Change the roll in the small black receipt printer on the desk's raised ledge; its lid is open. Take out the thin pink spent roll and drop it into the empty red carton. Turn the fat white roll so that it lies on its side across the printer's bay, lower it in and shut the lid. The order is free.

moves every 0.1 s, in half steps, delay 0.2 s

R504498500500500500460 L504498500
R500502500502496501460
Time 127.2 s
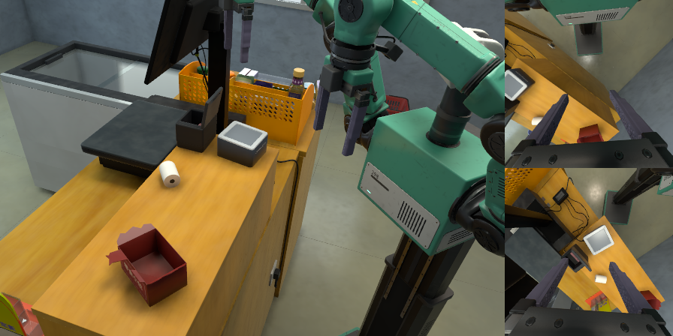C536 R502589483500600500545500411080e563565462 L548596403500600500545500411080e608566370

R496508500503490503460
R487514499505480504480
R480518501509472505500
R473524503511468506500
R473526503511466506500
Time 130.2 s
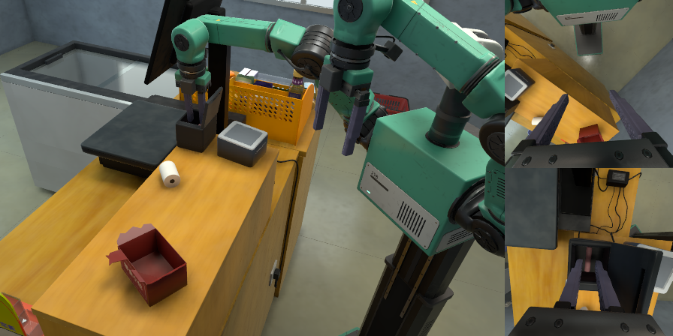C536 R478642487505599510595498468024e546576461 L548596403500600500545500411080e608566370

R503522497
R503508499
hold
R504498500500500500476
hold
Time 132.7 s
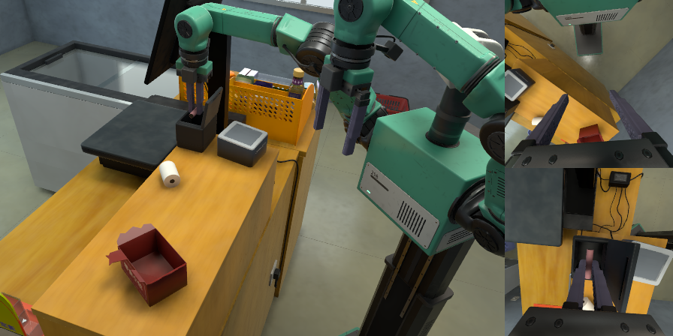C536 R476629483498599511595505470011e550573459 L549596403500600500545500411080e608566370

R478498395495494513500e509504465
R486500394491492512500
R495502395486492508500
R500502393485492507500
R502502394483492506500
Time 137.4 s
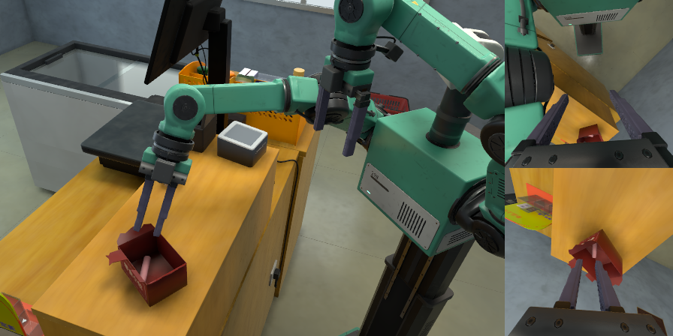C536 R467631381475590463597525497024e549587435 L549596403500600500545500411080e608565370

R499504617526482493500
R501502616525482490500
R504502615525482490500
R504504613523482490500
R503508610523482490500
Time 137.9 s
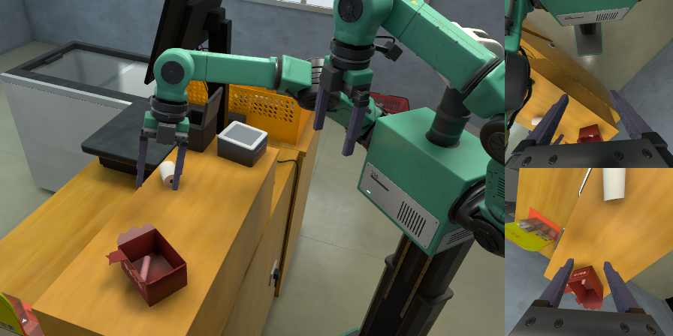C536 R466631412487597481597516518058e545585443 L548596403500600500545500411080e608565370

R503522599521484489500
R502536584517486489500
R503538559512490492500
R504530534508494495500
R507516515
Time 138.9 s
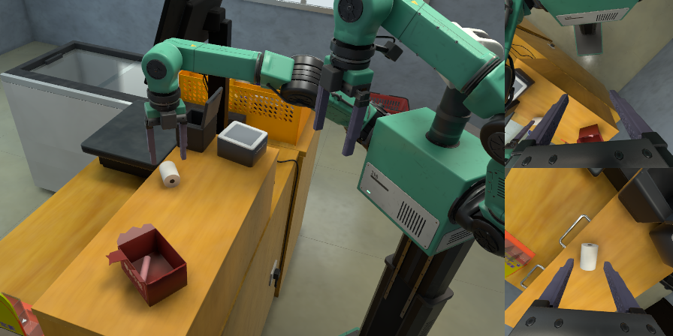C536 R466640442500600500593500537058e540588449 L549596403500600500545500411080e608565370

R503500499
R503498497
hold
hold
hold
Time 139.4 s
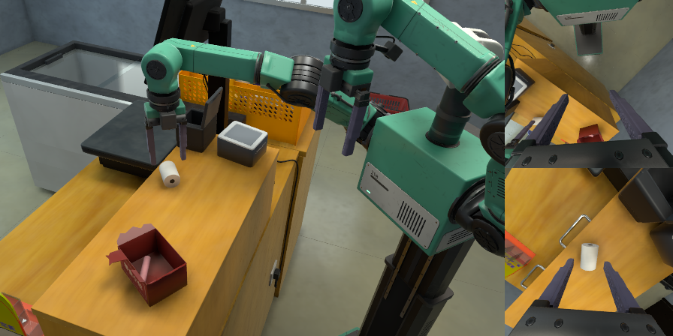C536 R466640442500600500593500536058e540588449 L548596403500600500545500411080e608565370

R504514500
R503528497
R503534497
R504536500
R504532500
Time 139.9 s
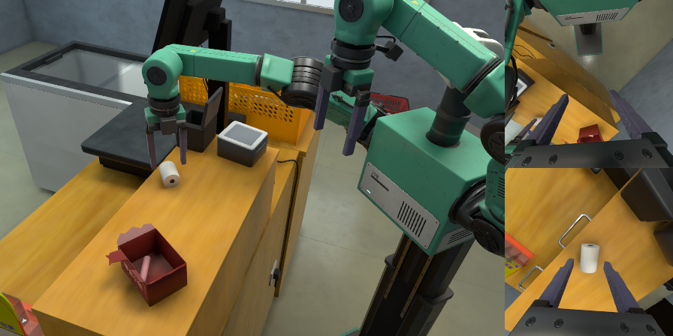C536 R466645441500600500593500536058e540588447 L548596403500600500545500411080e608565370

R504524500
R504512500
R504502500
hold
R504498500499500502472
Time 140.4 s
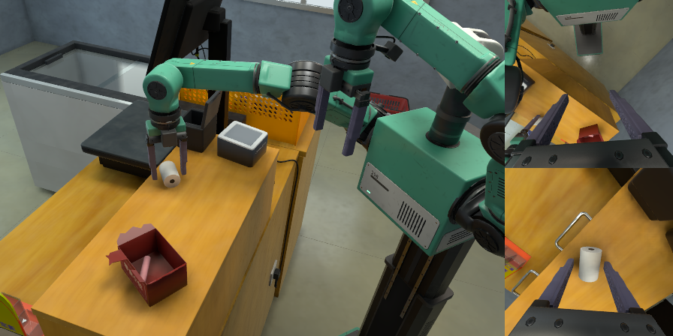C536 R466651441500600500593500536058e540589445 L548596403500600500545500411080e608565370

hold
hold
hold
hold
hold
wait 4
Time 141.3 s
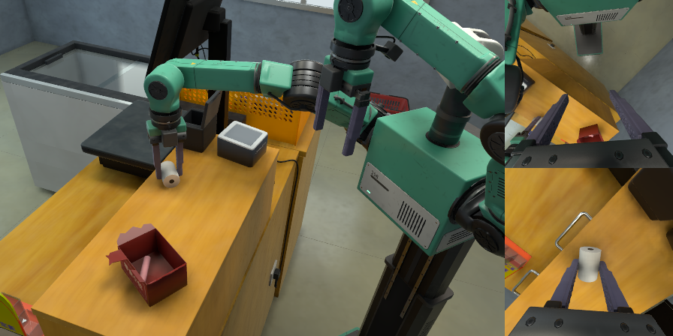C536 R466651441500600500593500536039e541589445 L548596403500600500545500411080e608565370

R504496500
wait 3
R506478502500504500500
R505454504499510502500
R505430508499516502500
R506412513500522504500
R509416522500526504500
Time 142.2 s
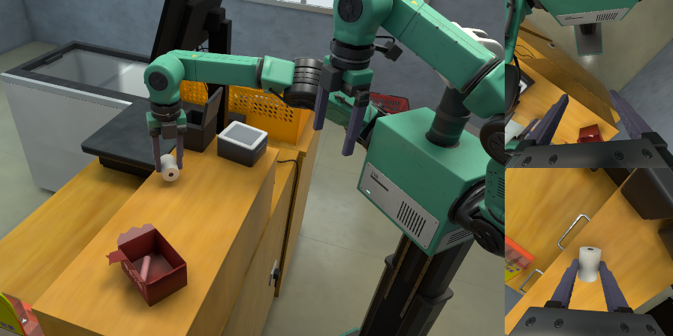C536 R466642442499600499595501530039e541587447 L548596403500600500545500411080e608565370

R509428533500530506500
R508454541502534507500
R509476548502534507500
R512492554501534509500
R512498560501534509500
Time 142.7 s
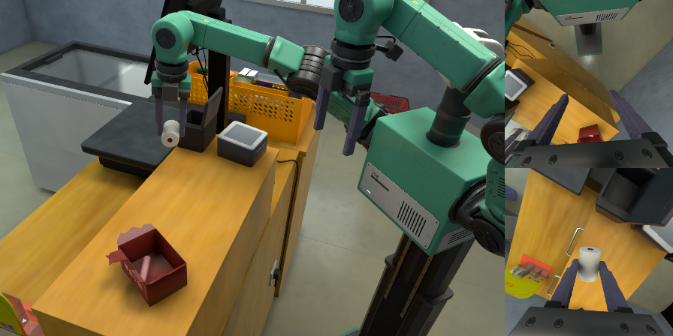C536 R467626452493600501600507501039e545582449 L549596403500600500545500411080e608565370

R518502567500532504500
R521504574499528502500e510484514
R526506574499518497500e503486525
R529506571497510492500
R528506566497508490500
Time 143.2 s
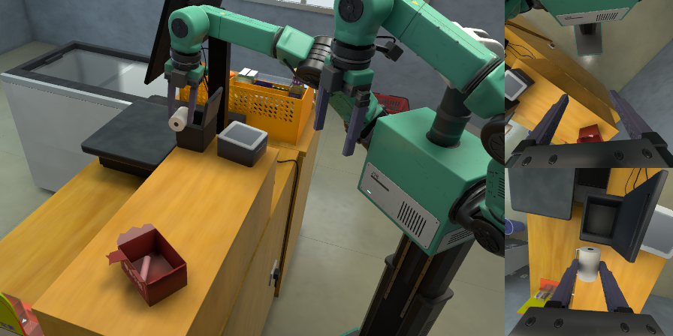C536 R471627471490599502596510474039e549577451 L549596403500600500545500411080e608565370

R528506562497506490500
R524504550497504492500
R519500535498504495500
R513498518
R507498505501500498500
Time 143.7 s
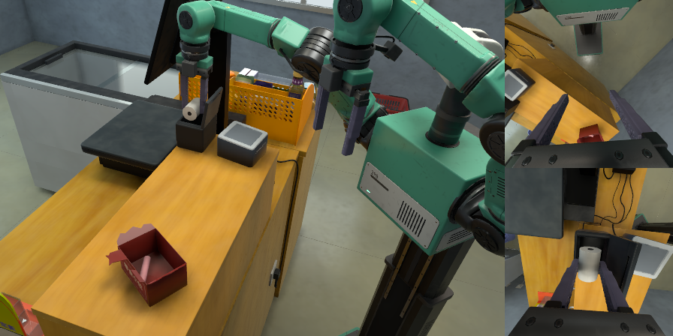C536 R477629487498600499595502469039e547576459 L548596403500600500545500411080e608566370

hold
hold
R505512498
R508524497499500497500
R508526497
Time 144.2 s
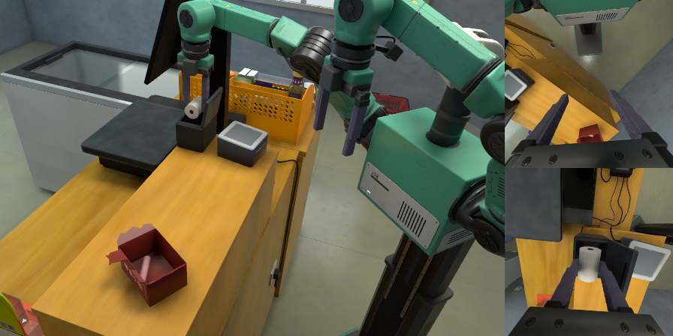C536 R477631487499600499595501469039e547576459 L548596403500600500545500411080e608566370

R507524498499500497500
R505524498499500497500
R505524498499500497500
R504522500
R504520500500500500510
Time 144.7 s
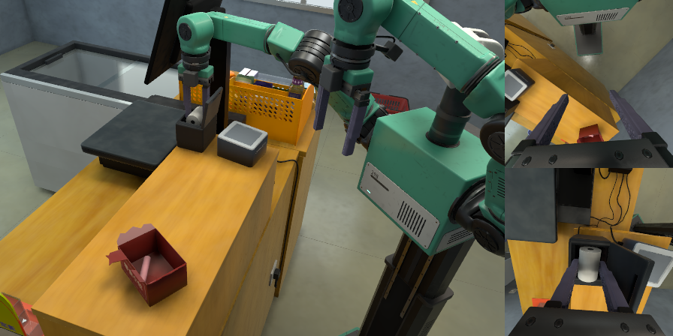C536 R478638487502600498595498469039e545578458 L548596403500600500545500411080e608566370

R505510498500500500503
hold
hold
R503500499
hold
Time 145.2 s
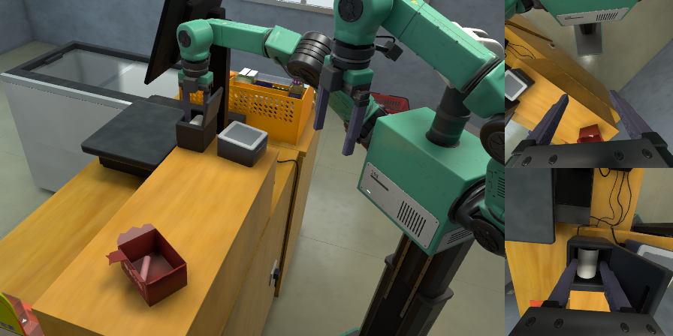C536 R478641487502600498595497469042e545578457 L548596403500600500545500411080e608566370

hold
hold
hold
R504480500
R503460499502500501500e505492508
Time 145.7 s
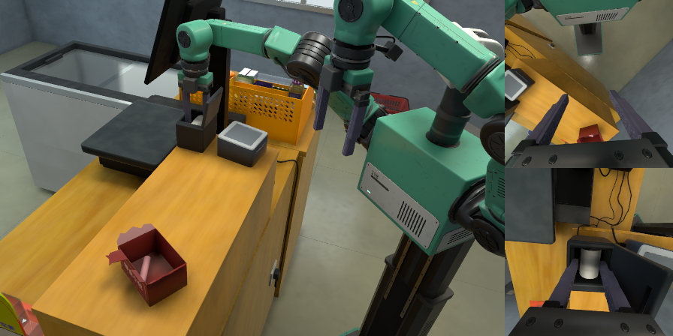C536 R478641487502600498595497469042e545579457 L548596403500600500545500411080e608566370

R501438498506500507500e514486503
R500418500512500513500e522484491
R503402497516500519500e533480480
R507402494517500522500e536478477
R508438497512500513500e526482493
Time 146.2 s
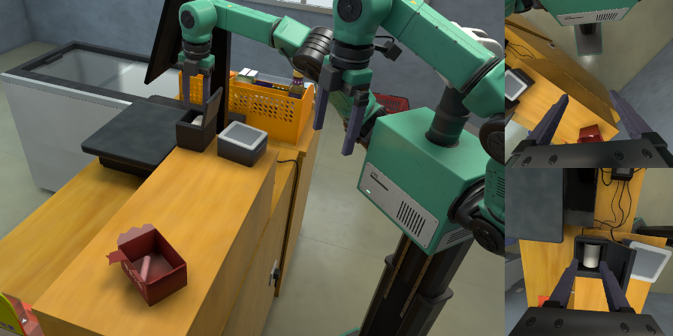C536 R477623487493600506595508469042e550574456 L548596403500600500545500411080e608566370

R504478500505500504500e512488513
R506492500501500503460e514488514
R529474492507500505460e542480486
R558458481512500507460
R587474469511500504467
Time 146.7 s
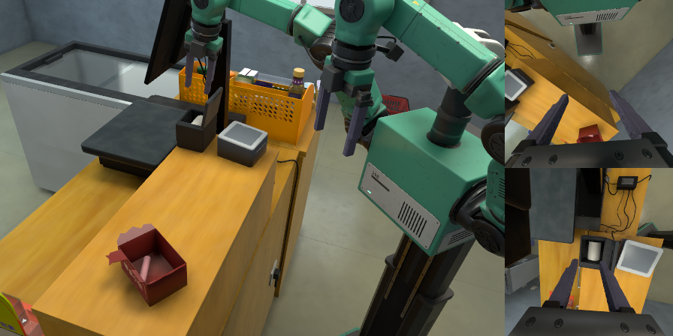C536 R480613486485598514594518470033e559569455 L548596404500600500545500411080e608566370

R592504466506500500500
R557540479503500497500e547496477
R512560496e514496503
R474542512501500498500
R454514521500500500500
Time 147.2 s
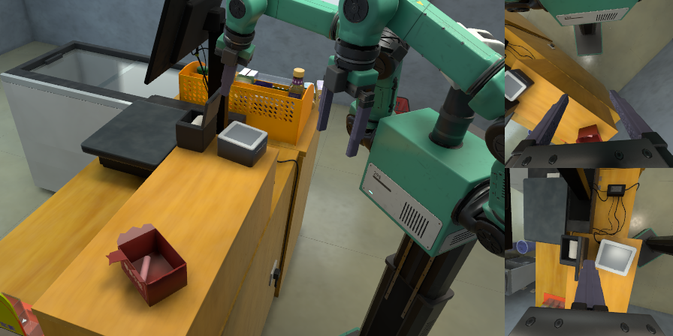C536 R496617480483597520593522471000e574566445 L550595402500600500545500411080e608566370

R452502520500500504500
R458500516503500510500
R462504511504500512500
R464510510504500512500
R466522511504498512500
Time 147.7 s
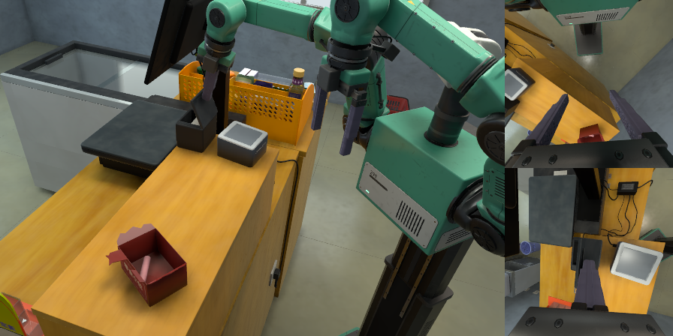C536 R482620485479595521592526471000e566568449 L548596403500600500545500411080e608566370

R465532513504498512500
R470536512
R475532510
R483526506
R493522502
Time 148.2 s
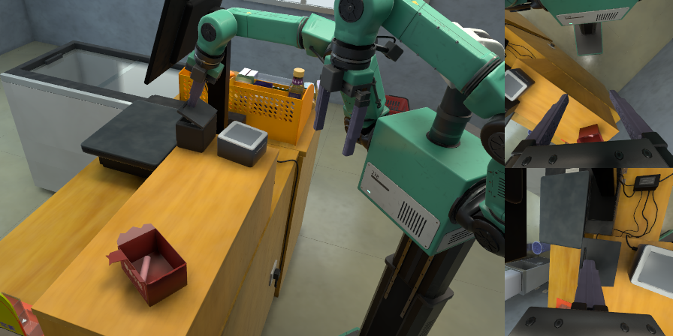C536 R473629488472593523590533473000e560570450 L548596403500600500545500411080e608566370

R500518500
R503514499
R503520499
R503524499
hold
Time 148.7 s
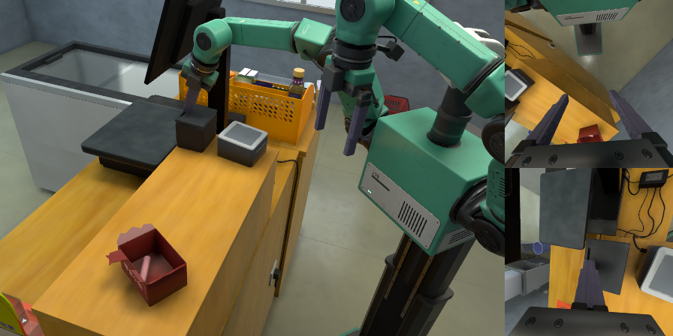C536 R471632489471593524590535473000e558571450 L549596403500600500545500411080e608565370

R503522499
hold
hold
R503502499499500497500
R505482498
R508454495499500497500
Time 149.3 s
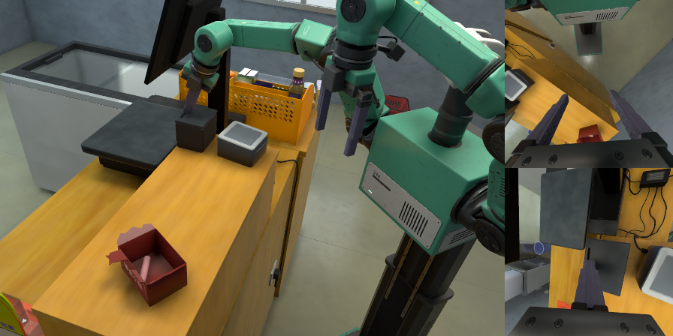C536 R471633489471593524590535473000e558571450 L549596403500600500545500411080e607566370

R519430490499500497500
R538422478498502495500
R551420466497502490540e522490498
R552426464497500490540
R544436468497500490540
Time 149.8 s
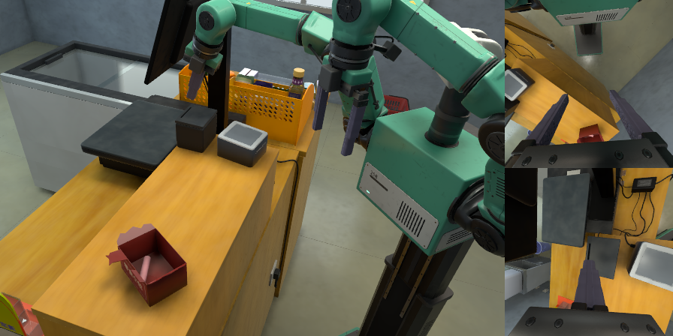C536 R477616484475594522591530472000e563569449 L549596403500600500545500411080e608566370

R533452476497500492540
R521470484498500495540
R511484493
hold
hold
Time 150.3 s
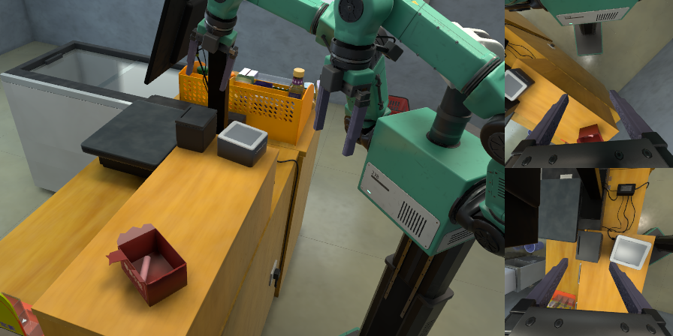C536 R484605479480596521593525472080e566568448 L548596403500600500545500411080e608566370

hold
hold
R503498497
hold
hold
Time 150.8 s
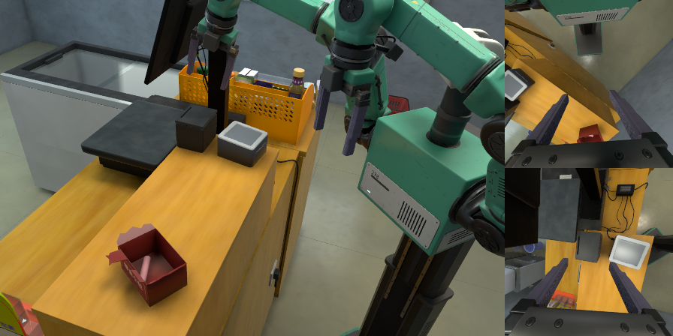C536 R485605479480596521593525472080e566568448 L549596403500600500545500411080e608566370

hold
hold
hold
hold
hold
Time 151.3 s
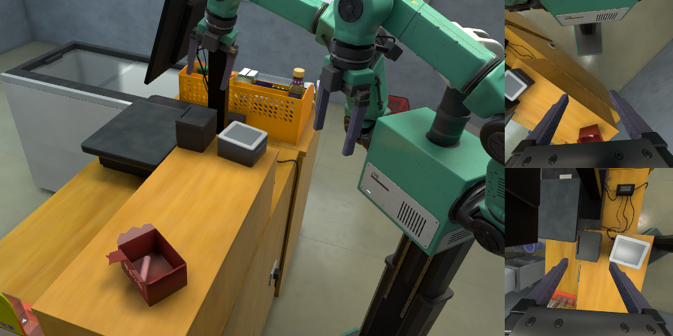C536 R485605479480596521593525472080e566568448 L548596403500600500545500411080e608566370

hold
hold
hold
hold
hold
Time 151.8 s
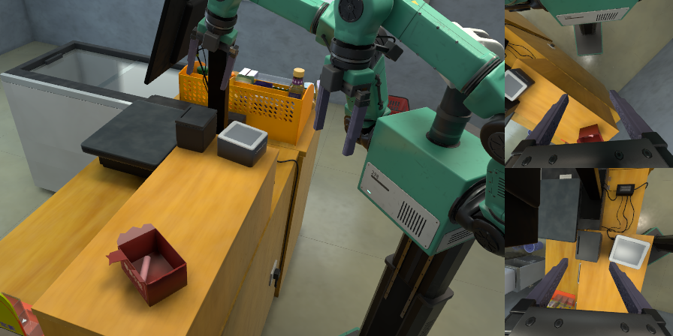C536 R485605479480596521593525472080e566568448 L548596403500600500545500411080e608566370

done
